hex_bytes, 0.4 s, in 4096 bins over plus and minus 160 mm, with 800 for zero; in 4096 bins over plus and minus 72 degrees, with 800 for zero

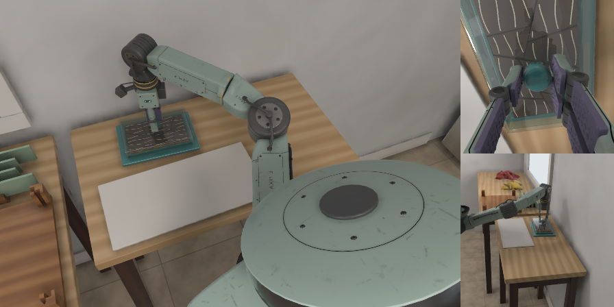R -210 810 774, 0 100 0, -13 0 99, 31. Base. Camera 888, 1 78 63, 100 -2 0

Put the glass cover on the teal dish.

800800800800800800961800800800
